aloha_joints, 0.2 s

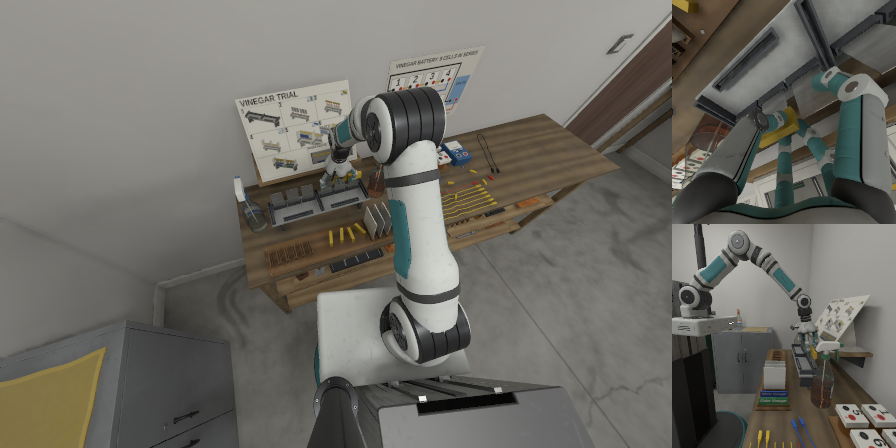R joints -11 40 94 -1 34 -2, 678 119 176, 21 3 -98, 95 22 21, 16, tips 0 -7 147, 58 -19 147, 11 17 151, -11 18 150, -58 -19 147. Torso joints 788. Base. Head -5 58. Camera 11 182 892, 52 -5 -85, -9 -100 0
[-0.191, 0.690, 1.644, -0.010, 0.591, -0.031, 0.10, 0.000, -0.007, 0.147, 0.058, -0.019, 0.147, 0.011, 0.017, 0.151, -0.011, 0.018, 0.150, -0.058, -0.019, 0.147, 0.788, 0.000, 0.000, 0.000, -0.088, 1.016]

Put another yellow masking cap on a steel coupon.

[-0.191, 0.692, 1.643, -0.010, 0.592, -0.030, 0.09, 0.000, -0.011, 0.147, 0.059, -0.019, 0.147, 0.014, 0.018, 0.151, -0.014, 0.019, 0.150, -0.058, -0.019, 0.147, 0.788, 0.000, 0.000, 0.000, -0.087, 1.016]
